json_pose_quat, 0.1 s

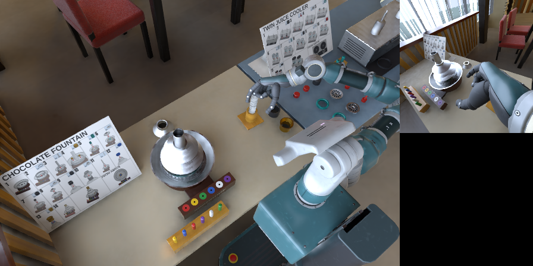R 406 -172 304, -21 68 -71, 95 30 0, 45, tips 15 6 124, 15 88 125, 7 44 74, -10 40 66, -22 39 60. Base. Camera -21 362 1222, 43 -28 -86, -59 -81 -3
{"arm": {"position": [0.406, -0.172, 0.304], "rotation": [0.309, -0.547, -0.744, -0.226], "gripper": 0.045, "thumb": [0.015, 0.006, 0.124], "index": [0.015, 0.088, 0.125], "middle": [0.007, 0.044, 0.074], "ring": [-0.010, 0.040, 0.066], "little": [-0.022, 0.039, 0.060]}, "base": [0.000, 0.000, 0.000]}

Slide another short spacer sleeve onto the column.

{"arm": {"position": [0.406, -0.229, 0.294], "rotation": [0.320, -0.511, -0.770, -0.210], "gripper": 0.044, "thumb": [0.015, 0.005, 0.124], "index": [0.015, 0.087, 0.125], "little": [-0.021, 0.039, 0.060]}}
